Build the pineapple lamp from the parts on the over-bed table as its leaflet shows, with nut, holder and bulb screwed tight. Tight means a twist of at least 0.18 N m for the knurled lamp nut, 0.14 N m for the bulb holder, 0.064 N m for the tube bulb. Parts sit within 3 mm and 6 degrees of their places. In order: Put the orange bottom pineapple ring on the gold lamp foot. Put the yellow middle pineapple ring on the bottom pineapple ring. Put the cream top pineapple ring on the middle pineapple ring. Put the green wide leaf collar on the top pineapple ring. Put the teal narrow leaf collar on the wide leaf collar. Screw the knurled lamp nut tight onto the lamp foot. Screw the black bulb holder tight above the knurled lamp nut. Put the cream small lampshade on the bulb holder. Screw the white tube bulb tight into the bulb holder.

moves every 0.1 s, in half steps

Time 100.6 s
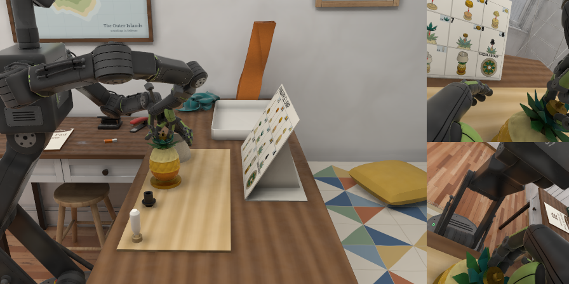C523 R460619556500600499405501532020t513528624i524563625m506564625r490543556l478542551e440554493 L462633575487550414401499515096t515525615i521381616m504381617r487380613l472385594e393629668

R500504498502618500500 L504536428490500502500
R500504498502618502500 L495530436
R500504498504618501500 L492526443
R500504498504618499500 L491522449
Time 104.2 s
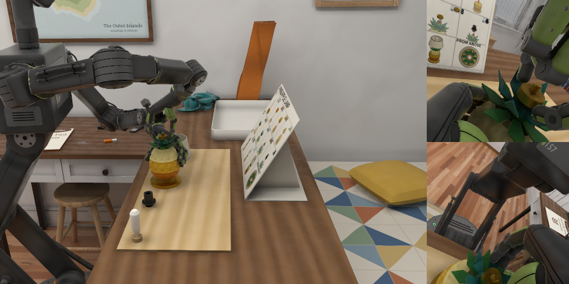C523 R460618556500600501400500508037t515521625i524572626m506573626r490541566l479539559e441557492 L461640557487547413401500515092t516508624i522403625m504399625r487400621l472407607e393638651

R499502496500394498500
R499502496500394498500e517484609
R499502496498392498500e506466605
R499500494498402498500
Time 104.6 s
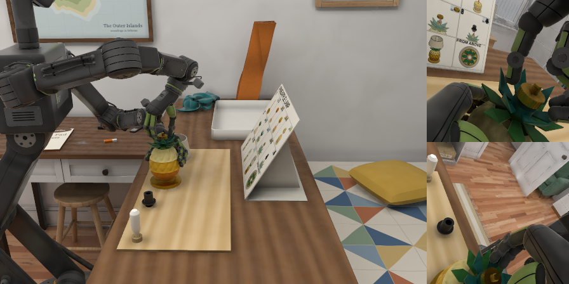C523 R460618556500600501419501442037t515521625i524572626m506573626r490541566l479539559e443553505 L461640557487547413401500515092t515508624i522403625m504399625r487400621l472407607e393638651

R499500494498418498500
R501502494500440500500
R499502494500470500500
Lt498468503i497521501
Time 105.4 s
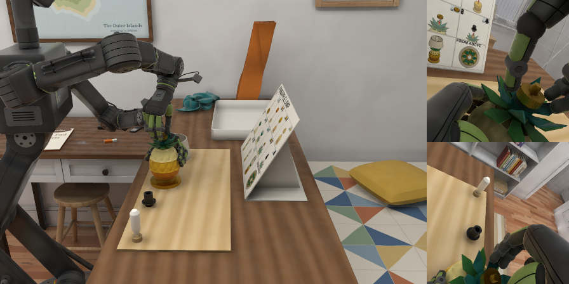C523 R460618556500600500465500406037t515521625i524572626m506573626r490541566l479539559e443550508 L461640556487547413401500515092t515508624i522403625m504399625r487400621l472407607e394638651

R499502496500418498500
R501502494502402498500e490466536
R501502494500396498500e483452531
R501500494500396498500
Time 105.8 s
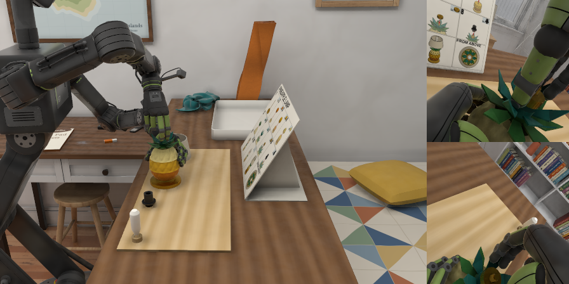C523 R460618556501600500537500407036t515521625i524572626m506573626r490541566l479539559e440542505 L461640557487547413401500515092t515508624i521403625m504399625r487400621l472407607e394639651

R501500496500396500500
R501502496500396500500
R501502494500396498500
R501502496500396498500
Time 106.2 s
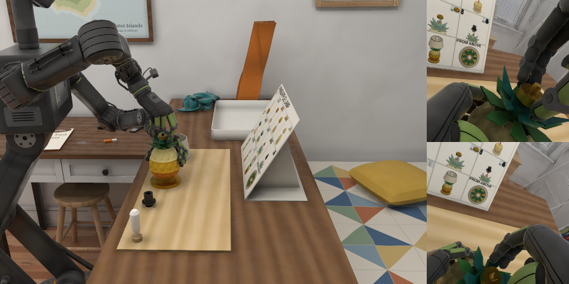C523 R460618556500600500592500460036t515521625i524572626m506573626r490541566l479539559e435541491 L461640557487547413401500515092t515508624i521403625m504399625r487400621l472407607e394639651

R503502495500394498500t499499500
R503502495500396500500 Lt498469503m501513500r502508501
R501502494502398500500e478510457
R501502494502400500500
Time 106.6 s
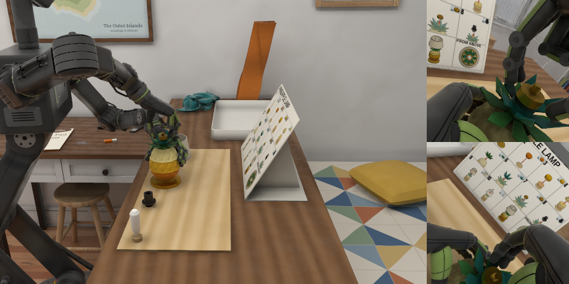C523 R460618556500600500593500536036t515521624i524572626m506573626r490541566l479539559e426546471 L461640556487547413401500514092t515508624i521403625m504400625r487400621l472407607e394638651

R501500494502412500500
R503502495500428500500t500499500
R503500495500456500500
R503500493502484500500
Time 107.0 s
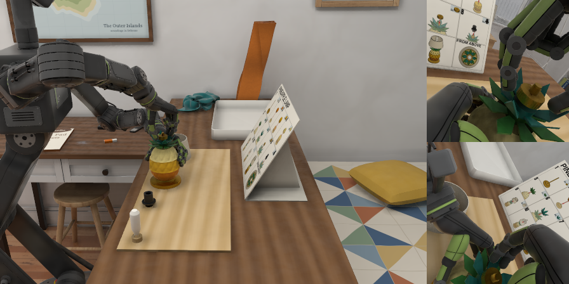C523 R460618557500600500569500572037t515520624i524572626m506573626r490541566l479539559e420549463 L461640557487547413401500515092t515508624i521403625m504400625r488400621l472407607e394638651

hold
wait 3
Lt499470503
R501500494
hold
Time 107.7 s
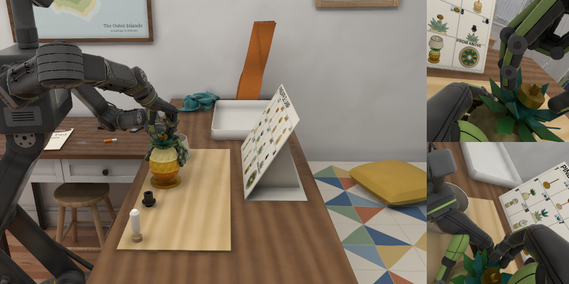C523 R460618557500600501569499572037t515520624i524572626m506573626r490541566l479539559e420549462 L461640556487547413401500514092t515508624i521403625m504400625r488401621l472407607e394638651

hold
R503504493t500511500i500494500m500489500
R503508491t500512500m500488500
Ri500493500m500494500
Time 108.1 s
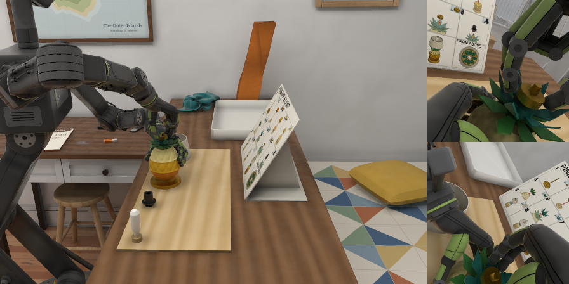C523 R461619556500600500569499572025t514527625i524568626m506565626r490541566l479539559e420550462 L461640556487547413401500514092t515508624i521403625m504400625r488401621l472407607e394638651

Rt501499500i500493500m500496500
Rt501505498i499497499m500497498
R501502496500506500500t501511497i499495498m500493497r500500498l500500498
R501502494498532500500t501515496r500500497l501500497
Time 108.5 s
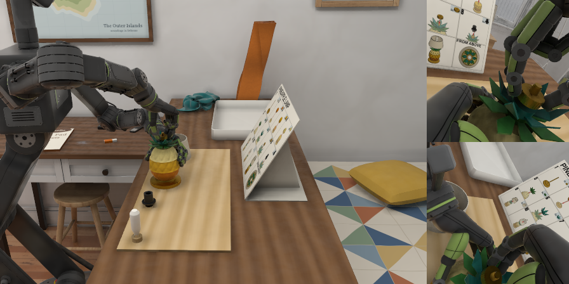C523 R461619556500600501571499571021t514527624i524565625m506563625r490541566l479539559e420550462 L461640556487547413401500514092t515509624i521403625m504400625r488401621l472407607e394638651

R501502494498560500500i499495499m500494498
R501502494500586500500i499495499r500500497l501501497e566488586
R501500494502604500500t502515496i499494499m500493498r500500497
R501502494500614500500t503517495i499493498m499492497l500500498
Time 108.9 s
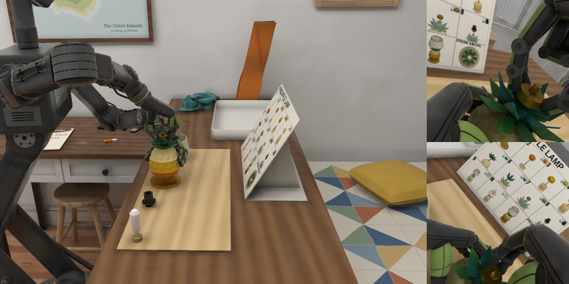C523 R461619556500600501598500520020t514528624i524565625m507563625r490541562l479540555e427550470 L461640556487547413401500514092t515509624i521403625m504400625r488401621l472407607e394638651

R501502494500616500500t503518495i499492498r500500497l500500498e575464659
R501502494498616500500l500500498e559462664
R501502494498618500500i499493498r500501497l500501498 Lt499471504m501512501
R501502494498618500500e537490644
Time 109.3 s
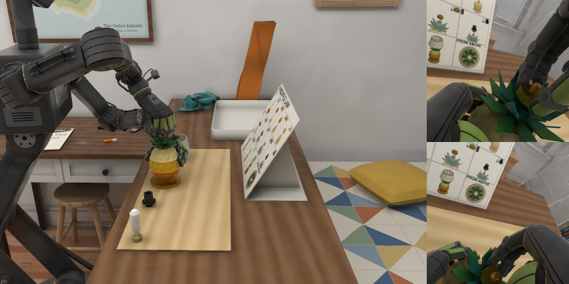C523 R460619556501600501579500439020t514528624i524564625m506562625r490541559l479540553e437545492 L461640557487547413401500515092t515508624i521404625m504400625r488400621l472407607e394639651

R501502492498618502500e526488634
R501502492498616502500r500501498l500501499e514482624
R501502492500618502500e510496606
R501502492500618500500
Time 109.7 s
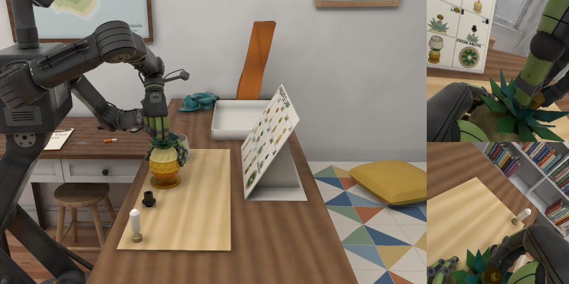C523 R460619556501600501505501400019t513528624i524563625m506562625r490542557l478541552e440543508 L461640557487547412401500515093t515509624i521403625m504399626r488400621l472407607e394639651

R499502492500618502500r499501499l500501499 Lt499472503m501513500
R499502492500618502500
R501502494500618502500
R499502494500616502500e507516517
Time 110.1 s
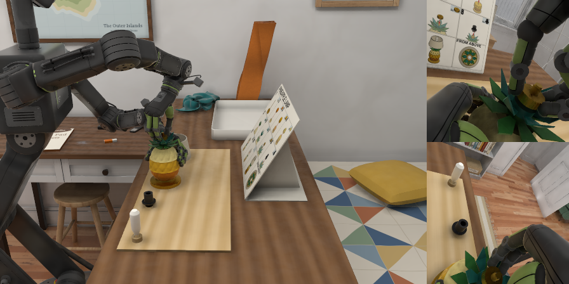C523 R460619556501600500427501432019t513528624i524564625m505562625r490543556l478542551e442549508 L461640556487547413401500514091t516508624i521404625m505400625r488401621l472407607e394639650

R499502494502616502500
R499502494502618502500t506519494i498494498
R499502494502618502500
R501502494502618502500
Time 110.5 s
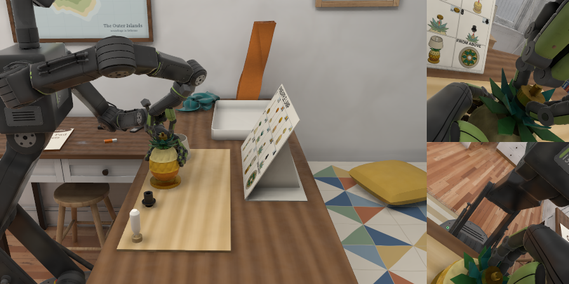C523 R460620557501600500401501511019t513528624i524564625m505562625r490543556l478542551e441551496 L461640556487547413401500514092t515509624i521404625m505401625r488401621l472407607e393639650

R501502494502620502500
R499500494502616500500
R499500494502618500500
R501502496502618502500
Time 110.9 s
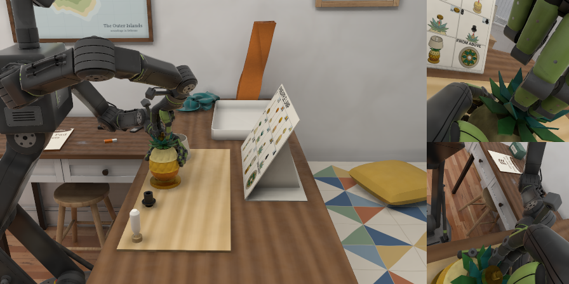C523 R461620556501600499444502583020t514529624i523565625m505562625r490543556l478542551e432548478 L461640556487547413401500514092t515509624i521404625m505401625r488401621l472407607e393639651

R501502496504618501500
R499500494504602499500e470438503
R499500496502582500500e482434527
R500500498502550500500
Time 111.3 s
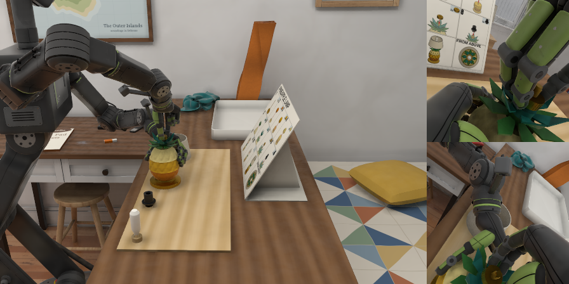C523 R461620556500600499509501600019t515529624i523565625m505562625r490543556l478542551e422540470 L461640556487547413401500514092t515509624i521404625m505401625r488401621l472407607e393638651

hold
R502500498502504500500
Rt503517495i499492498
Rt502514496i499493498m500494498
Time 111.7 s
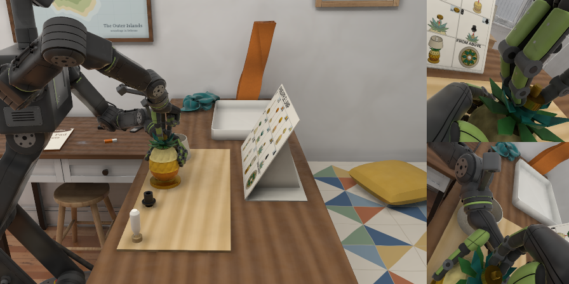C523 R461620556500600500523500597020t515529624i524565625m505562625r490543556l478542551e421538470 L461640556487547413401500514092t515509624i521404625m505401625r488401621l472407607e393638651

Rt501505499i500497499m500498499
R500500498t500499500i500501500m500501500
Rt500497500i500503500m500503500
Rt500496500i500506500m500505500
Rt501493500i500509500m500511500r500498503l500500502
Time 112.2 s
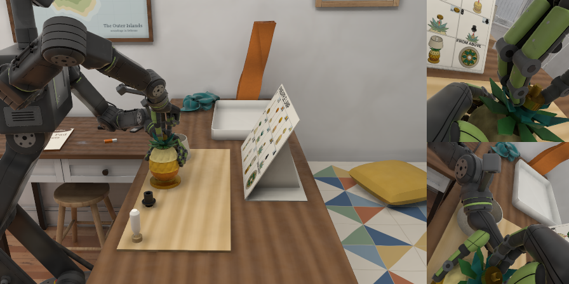C523 R460620556500600500523500597026t514525624i523567625m505566625r490543556l478542551e421537470 L461640556487547413401500514092t515509624i521404625m505401625r488401621l472407607e393638651

R501500496t501493500i500510500m501508500r500498506l501498505
Rt501492500i500510501r500499505l501497506
Ri501510501r500500503l500499503
Rt500492501i501510501r500500502l500500502
Ri501510501r500500502l500500502
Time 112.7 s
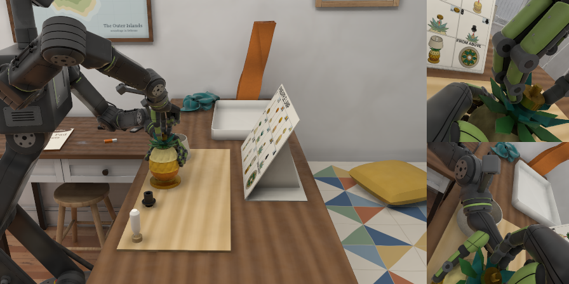C523 R460619557500600500523500597034t516522624i523571624m506573625r490541562l478540556e421537470 L461640556487547413401500514092t515509624i521404625m505401625r488401621l472407607e393638651

Rt499492501i501510501
Ri501511501r500500502
Rt499492501r500500502l501500501
R501504494500498500500i502511502r500500502
R501504496500472500500i502511502e531516527
R501504496500442500500t499492501i502511502r500499501l500499501e548560518
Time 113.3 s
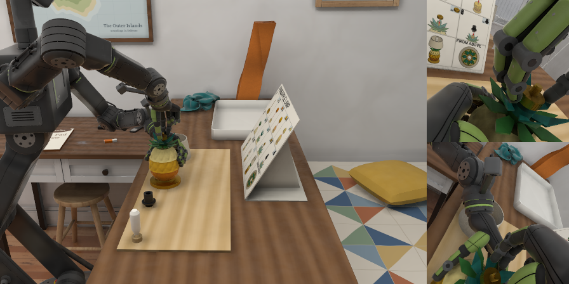C523 R460619557500600500515500599036t516521624i523573625m506573625r490541565l479540559e422541469 L461640556487547413401500514092t515509624i521404625m505401625r488401621l472407607e394638651

R501506494498414500500t498492501
R501504494498394498500i502511501
R497504496500382500500t498491501
R497504496500382500500
